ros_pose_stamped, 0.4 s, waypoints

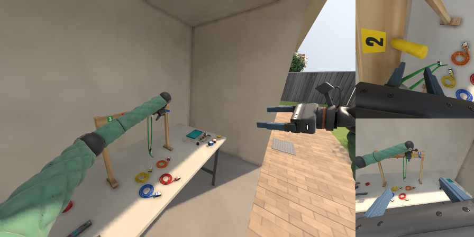R 606 -272 1396, 68 70 -22, 73 -63 27, 110. L 1047 288 1230, 37 49 -79, -47 -63 -61, 44. Camera 159 9 1535, 94 10 -33, 11 -99 0
right_pose: {position: {x: 0.6063, y: -0.2721, z: 1.3959}, orientation: {x: -0.670, y: -0.400, z: -0.605, w: 0.163}}
right_gripper: {position: 0.1100}
left_pose: {position: {x: 1.0469, y: 0.2879, z: 1.2298}, orientation: {x: -0.897, y: 0.300, z: -0.103, w: 0.308}}
left_gripper: {position: 0.0441}

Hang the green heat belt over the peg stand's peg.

right_pose: {position: {x: 0.6058, y: -0.2726, z: 1.3959}, orientation: {x: -0.669, y: -0.400, z: -0.605, w: 0.164}}
left_pose: {position: {x: 1.0038, y: 0.2188, z: 1.2534}, orientation: {x: -0.897, y: 0.300, z: -0.102, w: 0.308}}
left_gripper: {position: 0.0571}
